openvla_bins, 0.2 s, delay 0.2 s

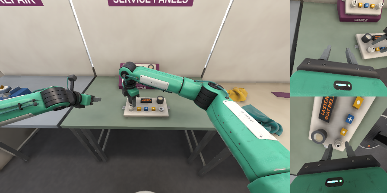R -79 37 629, 0 76 65, 55 54 -63, 42. L -289 11 592, 21 2 98, 96 17 -21, 50. Base. Head 0 40. Camera 518, 0 -76 -64

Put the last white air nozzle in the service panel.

152 119 132 128 106 109 103 128 128 128 128 128 128 116 128 128 128 128 128
